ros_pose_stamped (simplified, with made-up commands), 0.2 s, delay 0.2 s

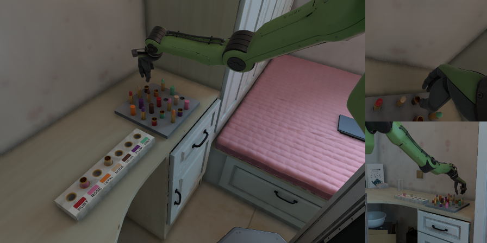R 588 -537 93, 0 0 -100, 53 -85 0, 24, tips 15 27 124, 24 66 126, 7 66 125, -10 41 66. Camera 370 276 601, 5 -74 -67, -99 -12 6
pose: {position: {x: 0.5875, y: -0.5366, z: 0.0929}, orientation: {x: -0.962, y: -0.273, z: 0.000, w: 0.002}}
gripper: {position: 0.0242}
thumb: {thumb_x: 0.0151, thumb_y: 0.0271, thumb_z: 0.1241}
index: {index_x: 0.0237, index_y: 0.0663, index_z: 0.1255}
middle: {middle_x: 0.0067, middle_y: 0.0663, middle_z: 0.1247}
ring: {ring_x: -0.0101, ring_y: 0.0408, ring_z: 0.0658}

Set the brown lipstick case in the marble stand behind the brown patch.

pose: {position: {x: 0.5867, y: -0.5379, z: 0.0806}, orientation: {x: -0.959, y: -0.282, z: 0.000, w: 0.001}}
gripper: {position: 0.0238}
thumb: {thumb_x: 0.0150, thumb_y: 0.0272, thumb_z: 0.1241}
index: {index_x: 0.0237, index_y: 0.0665, index_z: 0.1256}
ring: {ring_x: -0.0102, ring_y: 0.0407, ring_z: 0.0658}
